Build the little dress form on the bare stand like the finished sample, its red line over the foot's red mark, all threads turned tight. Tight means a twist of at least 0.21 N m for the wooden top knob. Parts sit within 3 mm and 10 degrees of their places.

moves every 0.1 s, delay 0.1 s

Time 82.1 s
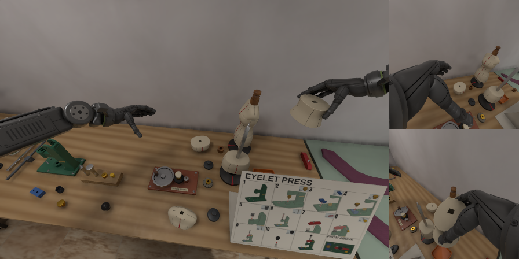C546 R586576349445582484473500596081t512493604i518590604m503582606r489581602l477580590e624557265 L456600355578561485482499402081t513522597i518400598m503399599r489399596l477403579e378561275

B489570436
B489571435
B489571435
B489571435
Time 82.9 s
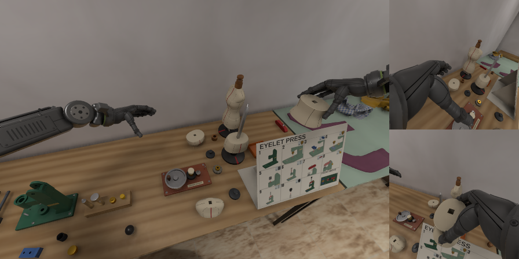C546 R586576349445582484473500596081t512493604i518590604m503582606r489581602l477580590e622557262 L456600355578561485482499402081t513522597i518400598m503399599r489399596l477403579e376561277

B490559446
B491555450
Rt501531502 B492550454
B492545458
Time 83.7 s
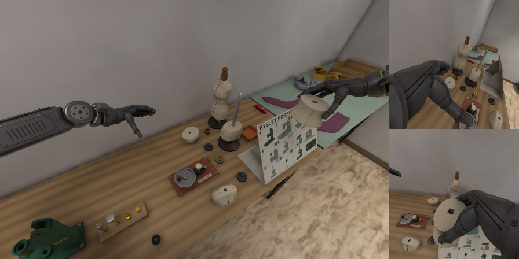C546 R586576349446582484473500596081t512493604i518590604m503582606r489581602l477580590e623557263 L456600355578561485482499402081t513522597i518400598m503399599r489399596l477403579e378561276

B497515487
B498508493
hold
hold
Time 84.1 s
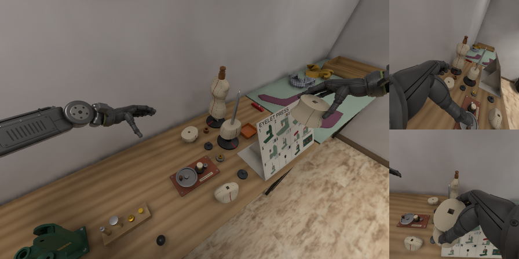C546 R586576349446582484473500596081t512493604i518590604m503582606r489581602l477580590e622557261 L456600355578561485482499402081t513522597i518400598m503399599r489399596l477403579e377561277

hold
hold
hold
hold
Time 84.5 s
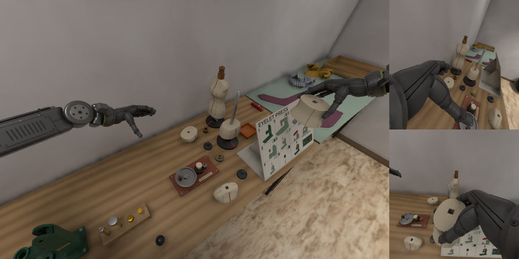C546 R586576349445582484473500596081t512493604i518590604m503582606r489581602l477580590e621557261 L456600354578561485482499402081t513522597i518400598m503399599r489399596l477403579e376561276

hold
hold
R498494513500507500500
R495489527501514500500
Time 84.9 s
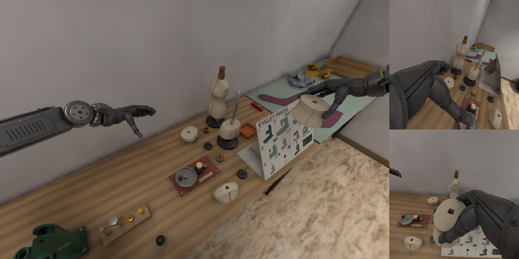C546 R586576349445582485473500596081t512493604i518590604m503582606r489581602l477580590e622557261 L456600354578561485482499402081t513522597i518400598m503399599r489399596l477403579e376561276

R492484540501519500500
R490483545501522500500
R489483546501523500500
R488483546501523500500
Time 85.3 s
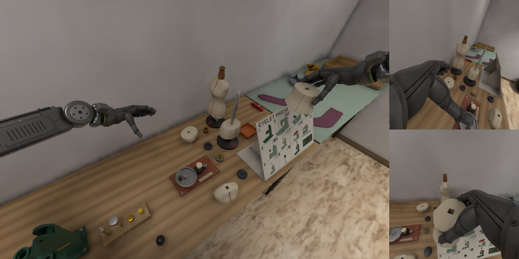C546 R584572362443582496494500600081t512493604i518590604m503582606r489581602l477580590e619556267 L456600354578561485482499402081t513522597i518400598m503399599r489399596l477403579e376561276

R487483546502523500500
R485484546502524499500e478487533
R483486546502524499500e476484532
R481487546501524499500
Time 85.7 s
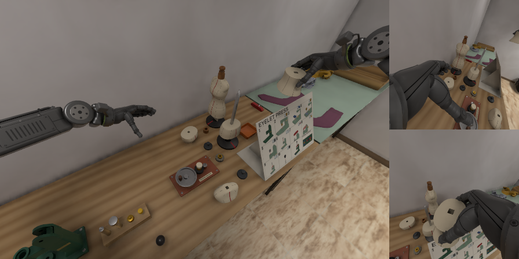C546 R579567378444582511519500598081t512493604i518590604m503582606r489581602l477580590e613553277 L456600354578561485482499402081t513522597i518400598m503399599r489399596l477403579e376561276

R478489545502523499500
R474491543502523499500
R469496541502523499500
R465500537501524500500
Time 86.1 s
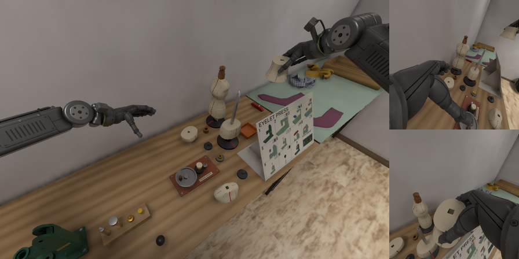C546 R572564394450583526544499590081t512493604i518590604m503582606r489581602l477580590e604548288 L456600354578561485482499402081t513522597i518400598m503399599r489399596l477403579e376561276

R460507529501524500500
R457513520502524499500
R456520509502524499500
R457525499502523499500e470501518
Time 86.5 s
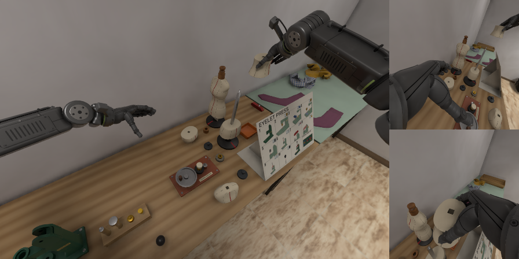C546 R560567404459583538566498575081t512493604i518590604m503582606r489581602l477580590e591546298 L456600354578561485482499402081t513522597i518400598m503399599r489399596l477403579e377561276

R461529491501522499500
R467530486501520500500t502531502i498476504
R477528486500514500500
R485523489
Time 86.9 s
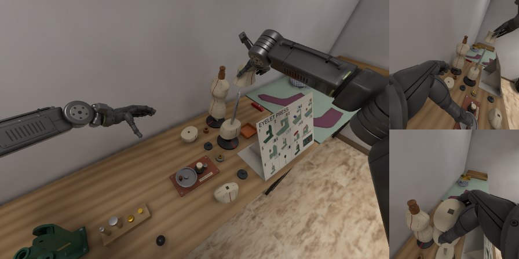C546 R548577402470583548582497557080t513493604i518589604m503581606r489581602l477580590e583547303 L456600354578561485482499402081t513522597i518400598m503399599r489399596l477403579e377561276

R493515492500503500500
hold
hold
hold
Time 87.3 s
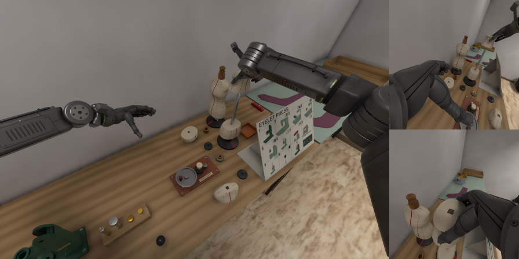C546 R545582400473583549585496553080t514492604i517588604m503581606r489581602l477580590e581549303 L456600354578561485482499402081t513522597i518400598m503399599r489399596l477403579e377561276

hold
Rt499532502i500479504
R501499499
R502500499
R503500498500499499500
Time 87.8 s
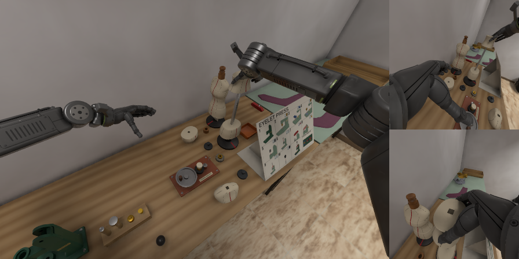C546 R545582400473583549585497553080t513493604i518589604m503581606r489581602l477580590e581549303 L456600354578561485482499402081t513522597i518400598m503399599r489399596l477403579e377561276

R503502498499499498500
R503504498
R502505498
R501505498
